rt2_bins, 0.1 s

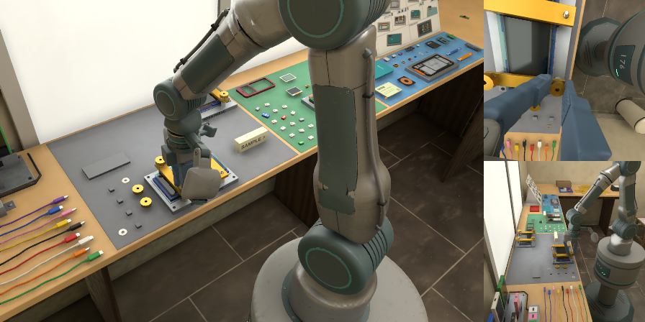R 393 -62 57, -6 3 -100, -84 53 6, 23. Base. Camera 21 474 760, 30 -67 -68, -88 -47 6

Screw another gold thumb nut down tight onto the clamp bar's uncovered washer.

0 130 129 128 128 127 86 218 128 128 128
